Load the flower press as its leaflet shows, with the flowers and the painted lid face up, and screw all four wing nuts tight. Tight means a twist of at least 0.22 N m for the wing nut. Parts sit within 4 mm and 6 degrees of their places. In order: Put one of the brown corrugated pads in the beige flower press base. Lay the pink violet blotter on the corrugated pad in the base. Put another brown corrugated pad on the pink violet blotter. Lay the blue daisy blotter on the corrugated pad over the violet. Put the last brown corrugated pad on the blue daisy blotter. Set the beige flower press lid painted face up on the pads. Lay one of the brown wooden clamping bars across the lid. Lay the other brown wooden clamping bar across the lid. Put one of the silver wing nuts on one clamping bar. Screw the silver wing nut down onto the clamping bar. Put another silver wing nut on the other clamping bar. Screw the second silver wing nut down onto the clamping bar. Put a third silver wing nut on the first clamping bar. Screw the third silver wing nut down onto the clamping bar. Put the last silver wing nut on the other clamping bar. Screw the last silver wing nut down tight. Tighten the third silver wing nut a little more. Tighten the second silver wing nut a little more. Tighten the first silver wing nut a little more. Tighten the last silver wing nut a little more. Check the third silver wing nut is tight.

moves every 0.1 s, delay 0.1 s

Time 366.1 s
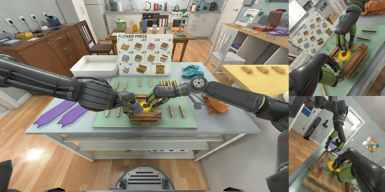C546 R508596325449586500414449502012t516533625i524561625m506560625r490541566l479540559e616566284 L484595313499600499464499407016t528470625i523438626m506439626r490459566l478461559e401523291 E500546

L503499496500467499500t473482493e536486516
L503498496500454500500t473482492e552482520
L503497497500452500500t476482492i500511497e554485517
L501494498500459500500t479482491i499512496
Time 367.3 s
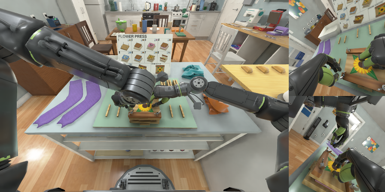C546 R508596325449586500414449502012t515534624i524561625m506560625r490541566l479540559e615566284 L485588313500600499557499418005t510462622i525444624m506439626r490459566l478461559e428513298 E500546

L498499518500530500500e469507493
L499498521500535500500e464513492
Rt500494501 L499499523500538500500e461518491
L498499525501539500500e461520490
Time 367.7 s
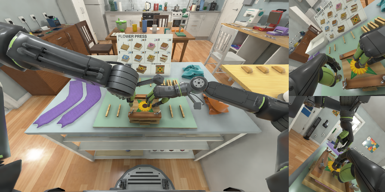C546 R508596325449586500414449502012t515534624i524561625m506560625r490541566l479540559e615566284 L485588322499600498510498401012t514467625i524440625m506439626r490459566l478461559e411519295 E500546

L498499525501539499500e465522490
L499499523500538499500e472520491
L500499521500535499500
L500499518501530499500
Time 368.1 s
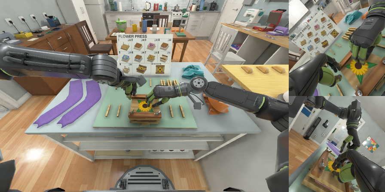C546 R508596325449586500414449502012t515533624i524561625m506560625r490541566l479540559e616566284 L485588333499600499455498411012t514467625i524440625m506439626r490459566l478461559e400527292 E500546

L500499515501525499500
L500499511501519500500
L499499508500514500500
L499498505500509500500
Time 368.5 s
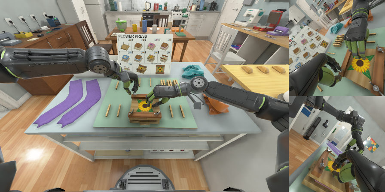C546 R508596325449586500414449502012t515533624i524561625m506560625r490541566l479540559e616566284 L485588339499600500428499431012t514467625i524440625m506439626r490459566l478461559e398532292 E500546

hold
hold
hold
Rt500494501
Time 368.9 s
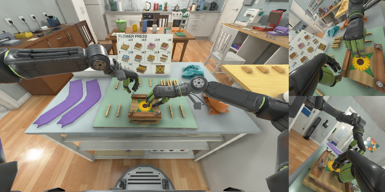C546 R508596325449586500414449502012t515533624i524561625m506560625r490541566l479540559e615566284 L485588340499600499424499435012t514467625i524440625m506439626r490459566l478461559e397533292 E500546

hold
L499500499
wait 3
L504503504
L507506508500501499500
L505510506
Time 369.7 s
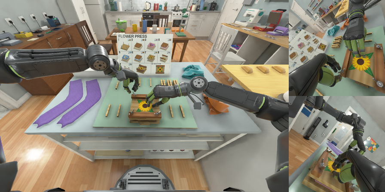C546 R508596325449586500414449501013t515533624i524561625m506560625r490541566l479540559e616566284 L486589341499600499424499435012t514467625i524440625m506439626r490459566l478461559e399534294 E500546

L502512501500503500500e502504503
Rt500495502 L500512499500515500500
L501509499500529500500e499528507
L501505500500538500500e504534511
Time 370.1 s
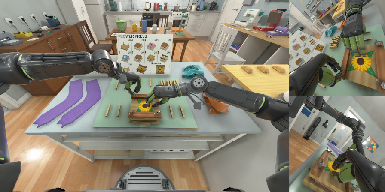C546 R508596325449586500414449502012t515533624i524561625m506560625r490541566l479540559e615566284 L487594342500600499418499443012t514467625i524440625m506439626r490459566l478461559e399536295 E500546

L501502500500541500500
L501499500500542499500
Rt500494501 L501499499500542499500
L501499499501542499500e530511518
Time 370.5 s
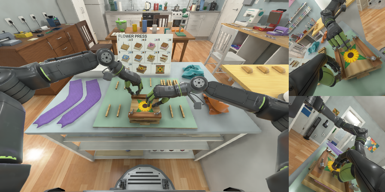C546 R508596325449586500414449502012t515534625i524561625m506560625r490541566l479540559e616566284 L488595343500600498400500505013t515467625i524439625m506439626r490459566l478461559e406551302 E500546

L501499498501541500500
L501499497500528500500
Rt499493500 L500500497500512500500t494497499i501504500
Lt491495498i501504499
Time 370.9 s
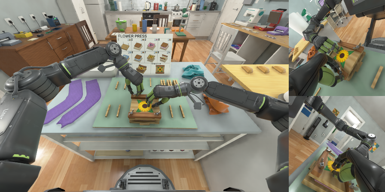C546 R508596324449586500414449502011t516534625i524561625m506560625r490541566l479540559e615566284 L488595343501600499413501549017t522471626i523437626m506439626r490459566l478461559e415552306 E500546

Lt490494498i501504499
L498500497500502501500t488493498i501505499
L498500497500511501500t487493498i501505499
Rt499493502 L499500497500522501500t486492497e524498509
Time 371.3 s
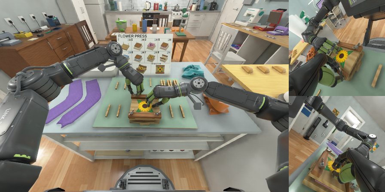C546 R508596324449586500414449502012t515533623i524561625m506560625r490541566l479540559e615566284 L488595343501600499415501552017t522470625i522437626m506439626r490459566l478461559e417553307 E500546

Re499500501 L499500497500520501500t484491497i502506498
Rt499494502 Lt483491497i503507498
Lt479490497
L497500497500503501500t477489496i503507498
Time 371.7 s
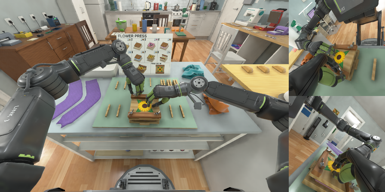C546 R508596324449586500414449502013t515533624i524561625m506560625r490541566l479540559e615566284 L489595343501600499426502567017t527471625i521438626m506439626r490459566l478461559e421552309 E500546

Lt476488496
Lt474487495
L497500497501502501500t474487494i504507497
Rt500494502 L496500497501484501500t473486494i504508497
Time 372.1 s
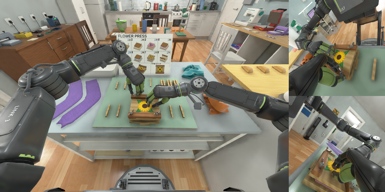C546 R508596324449586500414449502012t515533624i524561625m506560625r490541566l479540559e615566284 L489595343501600499426502567017t527471625i521438626m506439626r490459566l478461559e421551309 E500546

L495500498500461501500
L495499498500449500500t483490497i502504499m500502499
L496498498500449500500t493489497i499505499m500504498r500500499l501500499e462487479
L497494499500460499500t501486496i498506498m500507497r500500497l501500497
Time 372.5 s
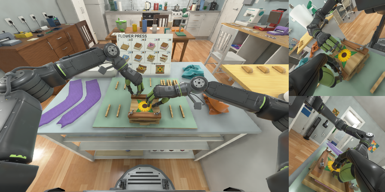C546 R508596325449586500414449502013t515533625i524561625m506560625r490541566l479540559e616566284 L488595343500600499401500514014t515468624i525438625m506440625r490459566l478461559e405549301 E500546

L499488500500473499500t504490497m500504498
Rt501495501 L499484500500478499500t504495499i499504499m500502500r500500497
L498482499500477500500t499500500i500500501m500498501l500500498
Rt501495500 L494481495500481500500t498506501i500495501m500494501l500500499
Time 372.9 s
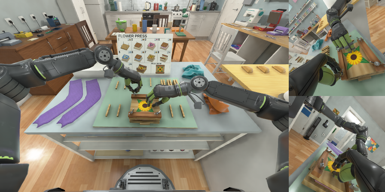C546 R508596325449586500414449502012t515533625i524561625m506560625r490541566l479540559e615566284 L487590343500600498404500471000t518458622i523444624m506445623r490459562l479461556e400542297 E500546

L488481491499487499500t498516503i501486502m500485502r500500502l500500502
R498491498 L474484489498486497500t499524503i500481501m500480502r500500504e476491478
R498477498t500491501i500504500m500504500 L460488489497480496500t499522501i500483500m500482501r500500504l500500503e467493468
R504466498499504500500t500484500i500516500m500516500 L449489487497475495500
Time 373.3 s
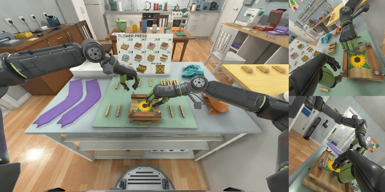C546 R508594324449586500414449502016t515529625i524561625m506560625r490541566l479540559e615564284 L479584340503600497414501448034t515477625i524428626m506427626r490460565l479461558e390538287 E500546

R513465498496509500500t500485500i500518500m500518500 L443488485496471495500l500500502
R527473498492517498500t500490500e520477475 L440487484496469494500t500502500
R540483500489524497500e525475462 L439488484496469494500
R550488501488529496500 L440488485496469495500
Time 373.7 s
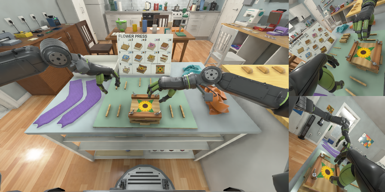C546 R517582324452588502415452522049t515514625i524579626m506578625r490541566l479540559e624554274 L455579334514599496445504417050t515486624i523421625m506420625r490460566l478461560e374541265 E500546

R554489501487531495500 L443488486495470495500
R556489501486533495500 L450490487496474495500
R556489502485534495500 L457492489497479497500
R556489503485533495500 L468493492497484498500
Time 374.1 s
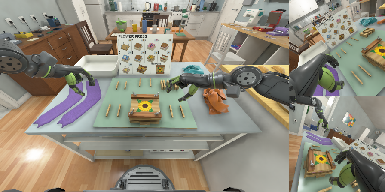C546 R540577326460591506433467567050t515514625i524579625m506579625r490541566l479540559e632551254 L432575329523597498484502401050t515486624i523421625m506420625r490460566l478461560e368548248 E500546

R555489503486533495500 L478495495498488498500
R551490503487531495500 L488497498499494499500
R546492503488527495500
R539493503489522496500 L500499500499500501500
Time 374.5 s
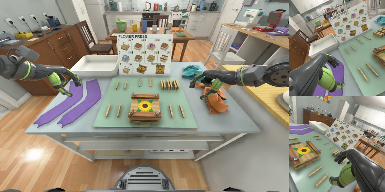C546 R561574327467594504466484593050t515514625i524579625m506579625r490541566l479540559e634552246 L424573327526597500499500400050t515486624i523421625m506420625r490460566l478461560e367550244 E500546

R531494502491519496500
R523495501493514497500
R516496501495510498500
R509497501
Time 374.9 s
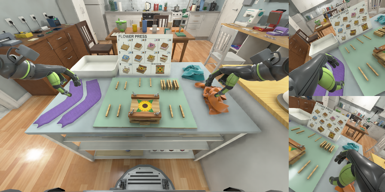C546 R576571328472596500495499600050t515514625i524579625m506579625r490541566l479540559e634551245 L424573327525597499499499400050t515486624i523421625m506420625r490460566l478461560e367550245 E500546

R503499500499502499500
hold
hold
hold
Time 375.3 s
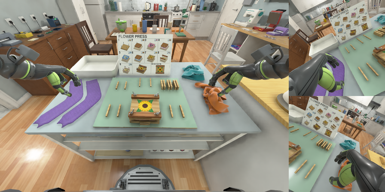C546 R577571328473596500499500600050t515514625i524579625m506579625r490541566l479540559e634551245 L424573327525597499499499400050t515486624i523421625m506420625r490460566l478461560e367550245 E500546

hold
L500499501
R500500501
hold
L500500500
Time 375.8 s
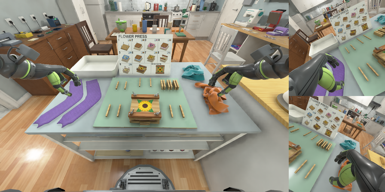C546 R577571328473596500499500600050t515514625i524579625m506579625r490541566l479540559e634551245 L424573327525597499499499400050t515486624i523421625m506420625r490460566l478461560e367550245 E500546

hold
hold
hold
hold
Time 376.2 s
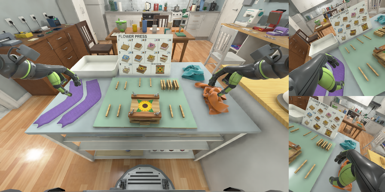C546 R577571328473596500499500600050t515514625i524579625m506579625r490541566l479540559e634551245 L424573327525597499499499400050t515486624i523421625m506420625r490460566l478461560e367550245 E500546

hold
hold
hold
hold
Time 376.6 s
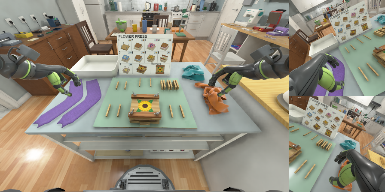C546 R577571328473596500499500600050t515514625i524579625m506579625r490541566l479540559e634551245 L424573327525597499499499400050t515486624i523421625m506420625r490460566l478461560e367550245 E500546

done
